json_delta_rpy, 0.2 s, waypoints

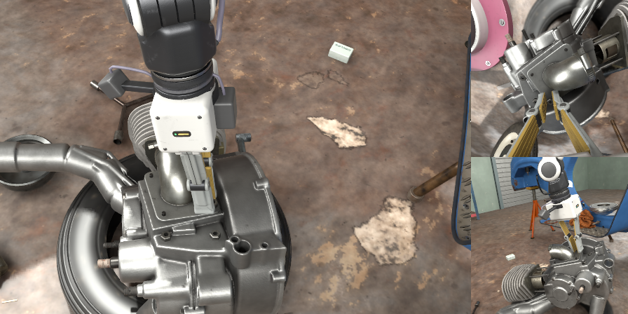R 363 -306 338, -17 -17 -97, 98 -13 -15, 13. Camera 24 -275 871, 60 -11 -79, -4 -99 10

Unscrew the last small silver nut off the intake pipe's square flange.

{"arm": {"position": {"x": -3.6, "y": 0.0, "z": 1.0}, "rotation": {"roll": 5.7, "pitch": 0.9, "yaw": 18.9}, "grip": 0.05}}
